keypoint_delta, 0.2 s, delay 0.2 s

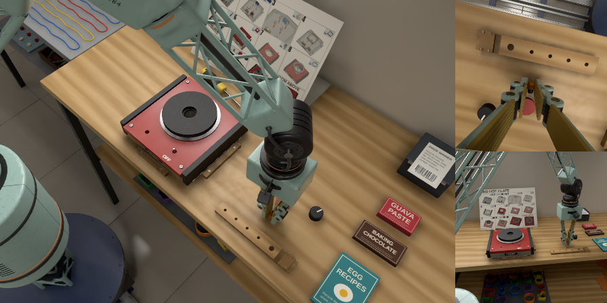R 108 922 423, 0 100 0, -79 1 61, 14. Base. Camera 947, 0 84 55, 100 0 0

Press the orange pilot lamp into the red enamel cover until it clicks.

R500498500509500492490500507 B500500500
